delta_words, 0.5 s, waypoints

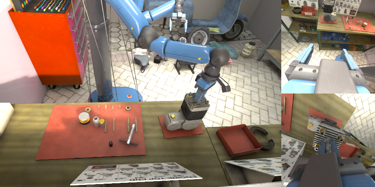R 324 565 534, 0 100 0, 75 0 66, 20. L 300 525 1114, -3 54 -84, -100 0 4, 94. Base. Camera 803, 6 72 69, 100 -8 0

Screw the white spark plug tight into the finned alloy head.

R left 1 down 2 cw 17 close 19 L right 1 B501500500
